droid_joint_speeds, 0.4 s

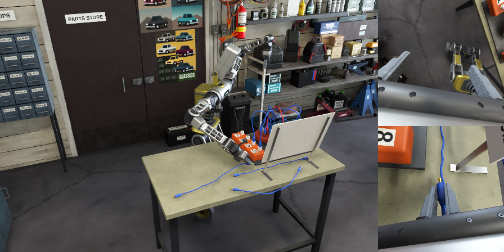R joints 17 96 -41 87 140 -43 85, 432 -492 67, 54 40 -75, 79 -55 28, 14. L joints -4 134 34 83 135 -115 19, 325 359 452, 0 0 -100, 0 -100 0, 110. Torso joints 408. Base. Camera 800 -2093 1151, -39 80 -45, 91 42 -4

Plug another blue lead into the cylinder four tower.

[0.17, 0.26, -0.35, 0.50, 0.17, 0.33, -0.62, 1.00, 0.00, 0.00, 0.00, 0.00, 0.00, 0.00, 0.00, 0.00, 0.000, 0.000, 0.000, 0.000]
